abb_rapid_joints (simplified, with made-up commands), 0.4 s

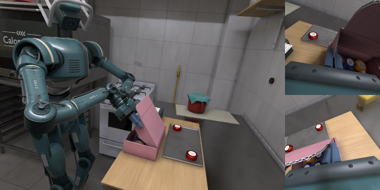R joints 55 39 -72 119 13 -86 81, 524 -144 172, 78 -7 -62, -13 -99 -5, 2. L joints 55 29 -89 110 -11 -82 95, 529 69 132, 92 1 -40, 4 -100 5, 2. Torso joints 495. Base. Camera 672 -794 529, -22 93 -31, 96 26 10
T_ROB_R: MoveAbsJ [55.0,39.4,-72.3,118.9,13.3,-85.6,80.8], v10, fine, tool0;
T_ROB_R: g_MoveTo 2.4;
T_ROB_L: MoveAbsJ [55.2,28.7,-89.0,109.8,-10.9,-81.8,94.5], v10, fine, tool0;
T_ROB_L: g_MoveTo 2.4;
Set_torso [494.5];
Set_base [0.0,0.0,0.0];

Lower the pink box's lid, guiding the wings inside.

T_ROB_R: MoveAbsJ [47.3,41.3,-80.0,121.5,-12.4,-82.1,89.1], v80, fine, tool0;
T_ROB_R: g_MoveTo 3.6;
T_ROB_L: MoveAbsJ [50.1,28.7,-97.1,104.3,-33.8,-80.3,103.9], v100, fine, tool0;
T_ROB_L: g_MoveTo 3.5;
Set_base [0.0,0.1,0.0];
